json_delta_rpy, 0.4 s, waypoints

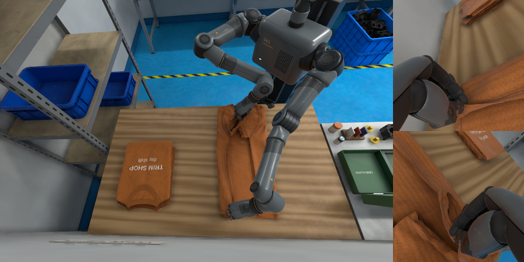R 380 62 109, -11 4 -99, 91 -40 -12, 0, tips 15 51 119, 24 54 123, 6 59 125, -13 51 121. L 744 357 40, 10 -5 -99, -89 43 -11, 0, tips 15 -48 120, 24 -55 125, 6 -56 124, -13 -50 121. Base. Camera 873 350 957, -26 -41 -87, -76 64 -8

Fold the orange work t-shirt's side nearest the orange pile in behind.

{"right": {"position": {"x": -12.9, "y": 11.5, "z": -21.7}, "rotation": {"roll": 1.3, "pitch": 2.3, "yaw": 4.2}, "thumb": {"thumb_x": 6.4, "thumb_y": 24.9, "thumb_z": -15.6}, "index": {"index_x": -1.9, "index_y": -18.7, "index_z": -9.7}, "middle": {"middle_x": 0.0, "middle_y": -14.4, "middle_z": -6.7}, "ring": {"ring_x": -0.1, "ring_y": -0.1, "ring_z": 0.0}}, "left": {"position": {"x": -4.0, "y": 3.3, "z": -6.8}, "rotation": {"roll": 0.6, "pitch": 1.8, "yaw": -2.3}, "thumb": {"thumb_x": 7.0, "thumb_y": -27.5, "thumb_z": -17.6}, "index": {"index_x": -2.0, "index_y": 22.7, "index_z": -11.2}, "middle": {"middle_x": 0.0, "middle_y": 12.5, "middle_z": -6.2}, "ring": {"ring_x": -0.1, "ring_y": 0.1, "ring_z": 0.0}}, "base": {"forward": -0.1, "left": 0.0, "turn_left": 0.0}}
